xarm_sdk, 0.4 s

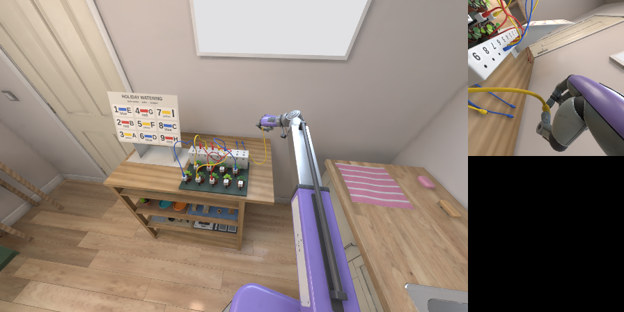R 881 296 1140, 46 29 -84, -7 95 29, 0, tips 17 37 104, 19 59 103, 7 32 70, -8 28 65, -17 31 56. Base. Head 18 43. Camera 36 198 1686, 70 23 -68, 31 -95 0
arm.set_servo_cartesian([881.2, 296.2, 1139.8, 160.7, 27.5, 174.8])
arm.set_gripper_position(0)
arm.move_thumb(17.0, 37.2, 103.6)
arm.move_index(18.9, 58.6, 103.5)
arm.move_middle(7.1, 32.2, 70.2)
arm.move_ring(-8.0, 28.5, 64.5)
arm.move_little(-16.6, 31.2, 56.2)
base.move(0.0, 0.0, 0.0)
head.move(18.3, 42.6)

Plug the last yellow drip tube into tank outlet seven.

arm.set_servo_cartesian([861.8, 278.5, 1232.6, 157.6, 12.6, 165.4])
arm.move_thumb(20.6, 57.3, 88.2)
arm.move_index(22.9, 41.6, 91.4)
arm.move_middle(7.1, 32.3, 70.2)
arm.move_ring(-8.2, 28.5, 63.1)
arm.move_little(-16.7, 31.4, 56.5)
